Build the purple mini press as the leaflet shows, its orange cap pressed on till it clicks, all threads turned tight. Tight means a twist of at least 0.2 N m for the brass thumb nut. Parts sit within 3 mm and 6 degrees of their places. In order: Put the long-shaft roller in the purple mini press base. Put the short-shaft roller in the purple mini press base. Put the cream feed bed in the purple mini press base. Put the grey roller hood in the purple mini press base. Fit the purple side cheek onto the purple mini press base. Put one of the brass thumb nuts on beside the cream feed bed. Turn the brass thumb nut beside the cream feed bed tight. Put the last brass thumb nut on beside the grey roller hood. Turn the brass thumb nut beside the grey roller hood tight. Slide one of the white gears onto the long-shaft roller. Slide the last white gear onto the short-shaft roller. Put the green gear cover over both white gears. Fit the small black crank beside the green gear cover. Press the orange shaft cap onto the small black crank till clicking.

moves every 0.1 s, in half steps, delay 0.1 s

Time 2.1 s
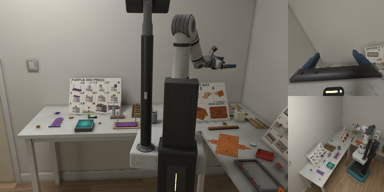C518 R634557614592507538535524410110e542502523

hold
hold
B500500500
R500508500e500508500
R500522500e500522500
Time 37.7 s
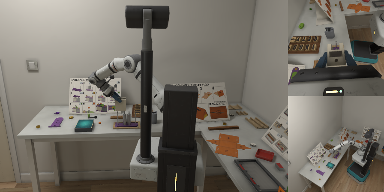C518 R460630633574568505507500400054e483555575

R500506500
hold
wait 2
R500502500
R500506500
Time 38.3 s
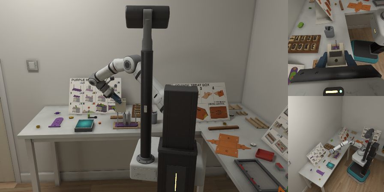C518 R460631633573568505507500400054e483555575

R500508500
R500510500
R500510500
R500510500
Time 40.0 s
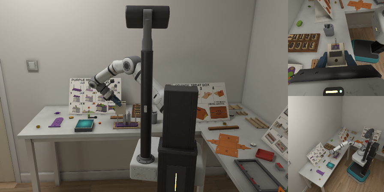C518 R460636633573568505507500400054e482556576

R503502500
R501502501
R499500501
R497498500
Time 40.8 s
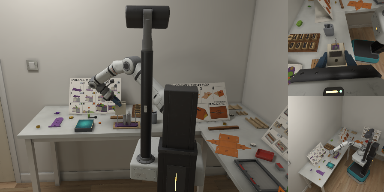C518 R460636633573568506507500400054e482557576

hold
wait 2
R500502500
R500506500
R500508500
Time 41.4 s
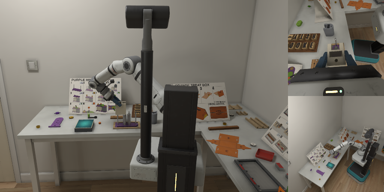C518 R460636633573568505507500400054e482557576

R500508500
R500508500
R500508500
R500506500
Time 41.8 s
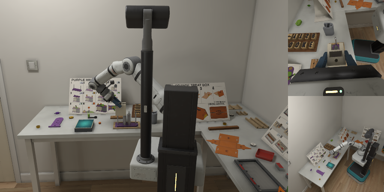C518 R460638633573568505507500400054e481558576

hold
R500500500
hold
hold
R500508500
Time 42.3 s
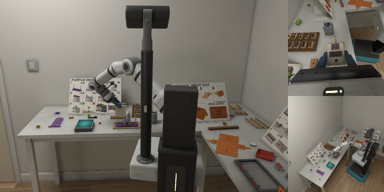C518 R460639633573568505507500400054e481558576

R500520500
R500532500
R500536500
R501538499
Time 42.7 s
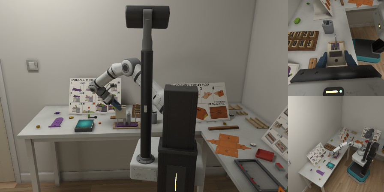C518 R460645633573568505507500400054e480560577

R500540500
R499540499
R499538499
R501532499
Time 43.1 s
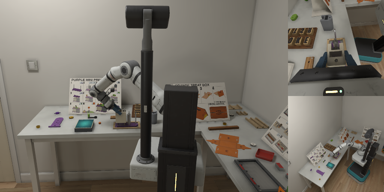C518 R460654633573568505507500400054e478564579

R500524500
R500514500
R500510500
hold
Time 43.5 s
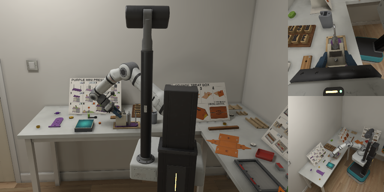C518 R460658633573568505507500400054e477566580

hold
R500502500500500500514
hold
hold
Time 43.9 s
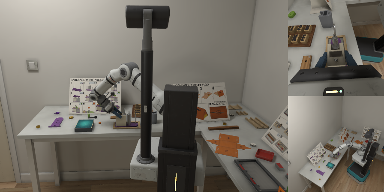C518 R460658633574568505507500400064e477567580

hold
hold
hold
R500482500
R503462500500498500500
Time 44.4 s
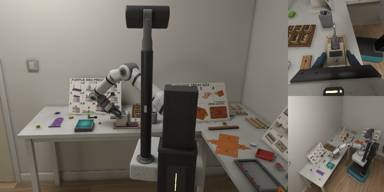C518 R460658633574568505507500400068e477566580

R513444499500492500500
R530438499500482497512
R556452504500464494500
R582472508502450493500
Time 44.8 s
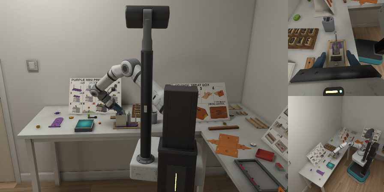C518 R465647633573567512516500401068e483555575

R594486513503442494500
R594492516503440497500
R590496517503440497500
R587496517501440499500
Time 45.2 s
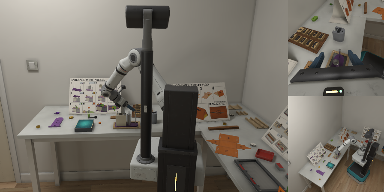C518 R484644636564564542555500416080e497539567

R584496517501438499500
R583496518501438499500
R580498518501440499500
R573500519500442500500
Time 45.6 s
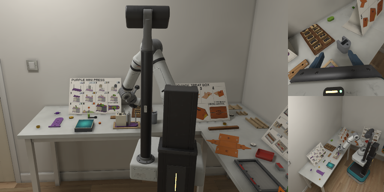C518 R501644640540563566586500448080e514529561

R567502519496444501500
R559504519493448501500
R548512516493456501500
R535520511494466500500
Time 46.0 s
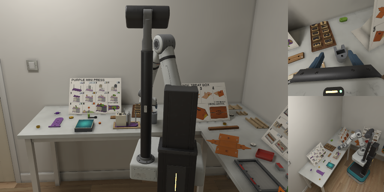C518 R515645644512566574599500484080e528525559

R520522506496480498500
R508520503497492500500
hold
R499504501
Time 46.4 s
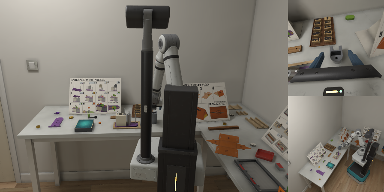C518 R518649645502568573600500497080e530526562

hold
hold
hold
R501506507
R501516516
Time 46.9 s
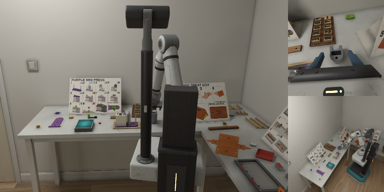C518 R518649645502568573600500497080e530526563

R501530524500498500500
R499540525
R501540521
R501534516
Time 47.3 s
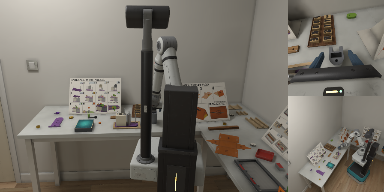C518 R518656650502568573600500498080e528531573

R501522507
R500512503
R499506501
hold
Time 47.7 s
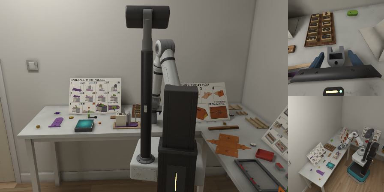C518 R518660651502568573600500497080e527533576

hold
R500498500500500500460
R500498500500500500460
R500498500500500500460
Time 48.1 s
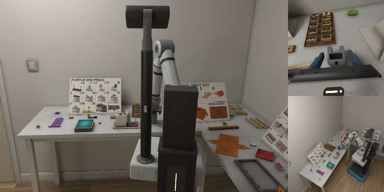C518 R518660652502568573600500497074e527533576

R500500500500500500460
R500500500500500500460
R500500500500500500460
R500500500500500500490
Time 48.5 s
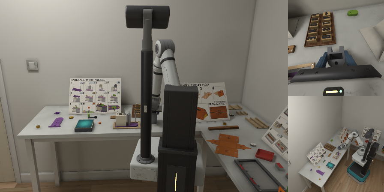C518 R518660652502568573600500497053e527533576

R500500500500500500490
R500500500500500500490
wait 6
R500502500
hold
hold
R499486499
R496466496494496500500
R488442490489486500500
R477426481480476499500
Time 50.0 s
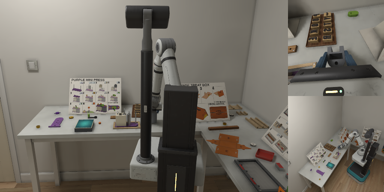C518 R517654651499571570600500502053e529529569

R463412472477462499500
R456406468479456498500
R468428472486464497500
R478458485494476500500
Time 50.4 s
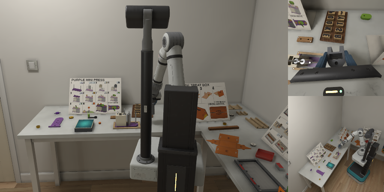C518 R510637645484580557596500527053e536521551

R480476494500482500500
R483478494503484503500
R487478493503486503500
R489480494501486501500
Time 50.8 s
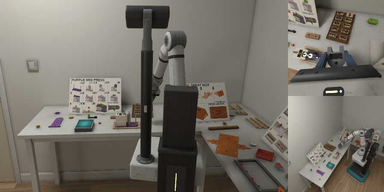C518 R507633643478580555593500538053e537520547

R487480493500486500500
R487480493500486500500
R480474491501478501500
R465458486504462504500
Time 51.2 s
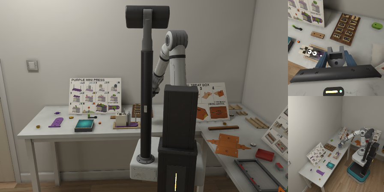C518 R503629642471580552587500549053e538520544

R454448480508448506500
R450454479511442509500
R450468482511442512500
R452484487510442513500
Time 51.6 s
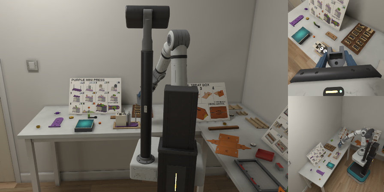C518 R492620637445574539558500581053e540519541

R455496490508442514500
R456508492505440511500
R459516492503442509500
R461520490501444504500
